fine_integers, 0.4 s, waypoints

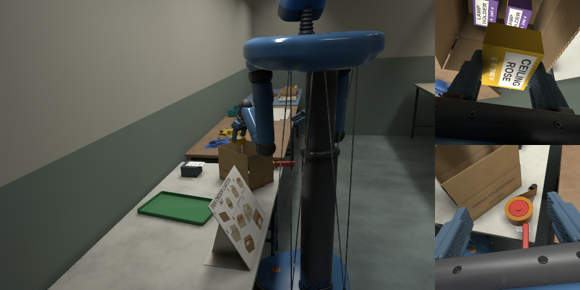R 412 -137 327, 18 87 -45, 98 -19 2, 94. L 377 258 277, 33 14 -93, -39 92 0, 57. Base. Camera -1455 800 850, 93 -21 -30, -24 -97 -7
41209,-13747,32734,-17102,-14334,-10739,9400,37720,25758,27683,-5583,27241,978,5662,0,0,0

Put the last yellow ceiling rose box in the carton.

41141,-13752,32764,-17099,-14339,-10746,9400,33547,25777,21553,-5606,27433,1021,5370,-19,-8,0
